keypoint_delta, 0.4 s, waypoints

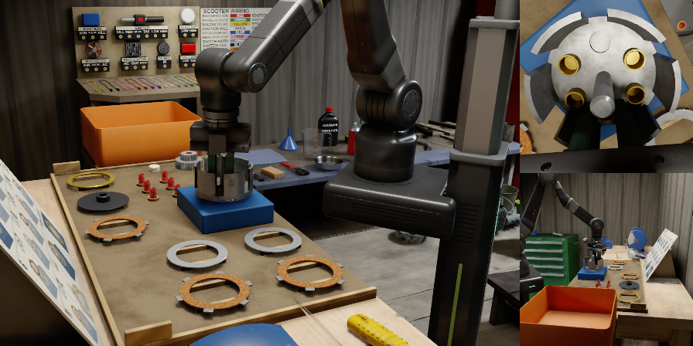R -68 388 1072, 0 100 0, 100 0 -9, 19. Base. Camera 1357, 1 32 95, 100 -2 0

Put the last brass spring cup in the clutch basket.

R500500500485499501515499499 B500500500
